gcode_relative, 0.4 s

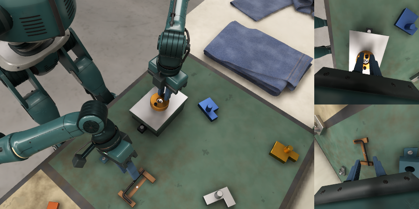R 579 -164 50, 50 0 -87, -87 0 -50, 36. L 508 79 94, 1 0 -100, 100 -9 1, 17. Base. Camera 739 -323 746, -29 46 -84, 78 62 7

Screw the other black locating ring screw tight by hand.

T2 G91 G1 X0.0 Y0.0 Z0.0 A-0.2 B0.3 C51.4 S16.6
